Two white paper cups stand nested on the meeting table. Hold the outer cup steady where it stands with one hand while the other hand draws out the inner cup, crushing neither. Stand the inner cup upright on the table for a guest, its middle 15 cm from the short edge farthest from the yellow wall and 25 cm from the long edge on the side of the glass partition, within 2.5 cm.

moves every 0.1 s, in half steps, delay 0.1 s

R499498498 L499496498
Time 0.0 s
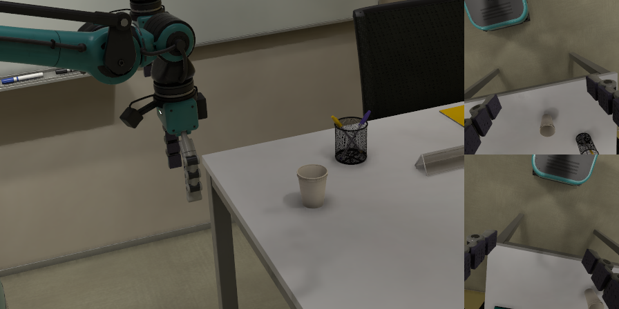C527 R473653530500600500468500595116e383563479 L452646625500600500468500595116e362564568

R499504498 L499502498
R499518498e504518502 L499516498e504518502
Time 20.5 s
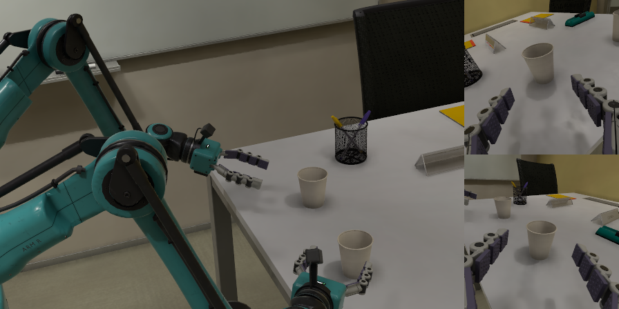C527 R540707544537513592591514462093e460621482 L504713647593531482481500402085e405617618

hold
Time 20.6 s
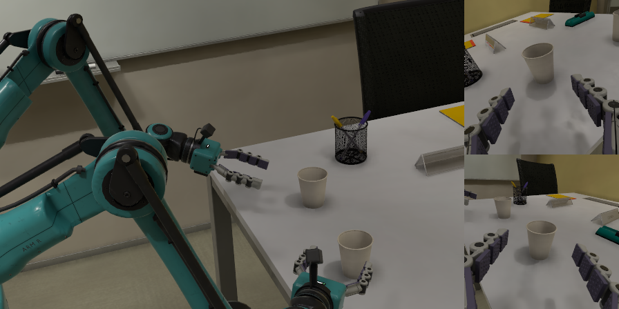C527 R540707544537513592591514462093e460621482 L504713647593531482481500402085e405617618

hold
hold
R499496498
done
